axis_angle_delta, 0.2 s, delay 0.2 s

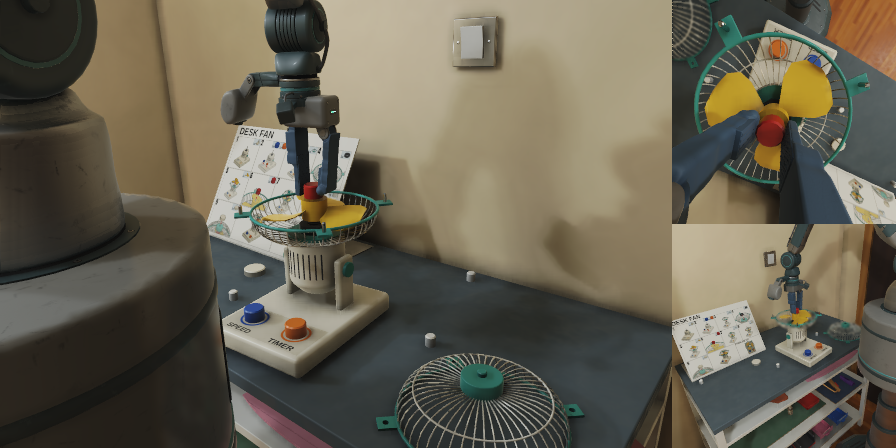R 454 251 239, -1 -1 -100, -38 93 0, 30. Base. Camera 12 -460 464, 54 77 -33, 81 -59 -4

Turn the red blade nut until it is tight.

position: 1.3 -0.1 0.0; rotation: -0.01 -0.01 -1.00 50.6; gripper: 0.0
base: 0.0 0.0 0.0
